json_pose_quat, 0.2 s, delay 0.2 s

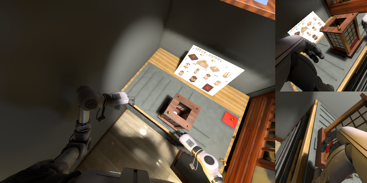R 191 -311 84, 19 0 -98, 69 72 13, 22, tips 16 20 109, 23 72 110, 5 43 74, -11 40 66, -27 38 59. L 330 89 323, -4 -18 -98, -51 85 -13, 63, tips 15 -7 124, 24 -86 126, 5 -86 126, -11 -40 66, -27 -38 59. Base. Camera 215 7 879, 36 5 -93, 13 -99 0
{"right": {"position": [0.191, -0.311, 0.084], "rotation": [0.089, 0.375, 0.922, 0.034], "gripper": 0.022, "thumb": [0.016, 0.020, 0.109], "index": [0.023, 0.072, 0.110], "middle": [0.005, 0.043, 0.074], "ring": [-0.011, 0.040, 0.066], "little": [-0.027, 0.038, 0.059]}, "left": {"position": [0.330, 0.089, 0.323], "rotation": [0.046, 0.264, -0.960, 0.082], "gripper": 0.063, "thumb": [0.015, -0.007, 0.124], "index": [0.024, -0.086, 0.126], "middle": [0.005, -0.086, 0.126], "ring": [-0.011, -0.040, 0.066], "little": [-0.027, -0.038, 0.059]}, "base": [0.000, 0.000, 0.000]}

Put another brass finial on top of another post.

{"right": {"position": [0.220, -0.389, 0.071], "rotation": [0.141, 0.518, 0.843, -0.028]}, "left": {"gripper": 0.064}}
